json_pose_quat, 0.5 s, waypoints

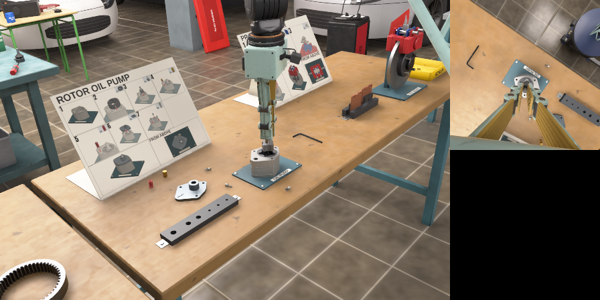R 778 -410 129, 0 0 -100, -44 90 0, 12. Base. Camera 60 378 644, 66 -58 -47, -68 -73 -6
{"arm": {"position": [0.778, -0.410, 0.129], "rotation": [0.000, 0.227, -0.974, -0.001], "gripper": 0.012}, "base": [0.000, 0.000, 0.000]}

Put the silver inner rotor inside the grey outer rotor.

{"arm": {"position": [0.778, -0.411, 0.108], "rotation": [-0.002, 0.223, -0.975, 0.001], "gripper": 0.000}}
